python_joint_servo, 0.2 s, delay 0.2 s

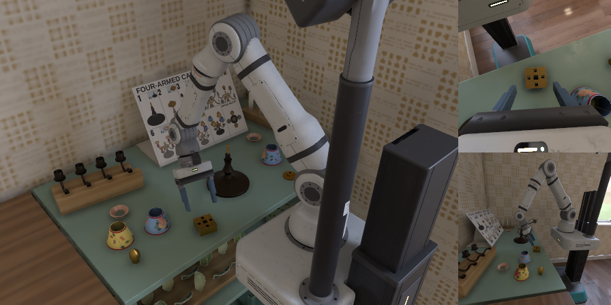R joints -14 36 120 16 52 14, 392 133 74, -48 11 -87, 23 97 -1, 76. Torso joints 478. Base. Camera -419 694 928, 64 -53 -56, -64 -77 -1
arm.servo_j([-0.242, 0.626, 2.091, 0.283, 0.916, 0.246])
arm.gripper.move(0.076)
torso.move(0.478)
base.move(0.000, 0.000, 0.000)

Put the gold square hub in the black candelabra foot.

arm.servo_j([-0.254, 0.652, 2.095, 0.310, 0.887, 0.232])
